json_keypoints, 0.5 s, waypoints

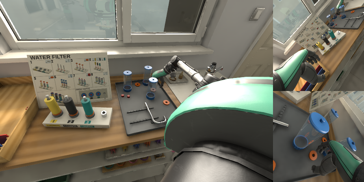R 440 -651 46, 0 -10 -100, 85 53 -5, 51, tips 15 14 124, 24 80 125, 6 80 125, -10 40 66, -21 39 60. L 496 154 261, -1 0 -100, -58 81 0, 50, tips 15 -14 124, 21 -79 125, 4 -79 125, -12 -80 122, -27 -82 109. Base. Head -45 37. Camera 94 -62 541, 52 -57 -64, -71 -70 5
{"right": {"points": [440.0, -639.1, 165.5, 409.9, -669.5, 47.8, 470.5, -631.7, 44.2], "thumb": [14.8, 13.6, 124.2], "index": [24.1, 79.8, 125.4], "middle": [6.2, 80.4, 124.9], "ring": [-9.8, 40.1, 66.3], "little": [-21.1, 38.8, 59.7]}, "left": {"points": [497.6, 154.8, 381.5, 476.1, 182.6, 261.5, 516.6, 125.8, 261.4], "thumb": [15.0, -14.4, 124.3], "index": [21.0, -79.2, 125.2], "middle": [4.0, -79.3, 125.4], "ring": [-12.4, -80.3, 121.6], "little": [-27.2, -81.7, 109.4]}, "base": [0.0, 0.0, 0.000], "head": [-0.792, 0.643]}

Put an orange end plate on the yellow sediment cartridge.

{"right": {"points": [444.0, -645.4, 164.6, 414.0, -661.6, 44.2, 476.7, -627.5, 45.1], "thumb": [15.1, 13.9, 124.2], "index": [24.1, 79.1, 125.4], "middle": [6.2, 80.4, 124.8], "ring": [-9.9, 40.1, 66.0], "little": [-21.3, 39.3, 59.3]}, "left": {"points": [497.4, 154.9, 381.5, 475.7, 182.9, 261.6, 516.5, 125.7, 261.5], "thumb": [15.2, -14.1, 124.3], "index": [21.0, -79.1, 125.2], "middle": [4.1, -79.8, 125.1], "little": [-27.5, -82.2, 109.2]}, "base": [-0.1, -0.1, 0.000]}
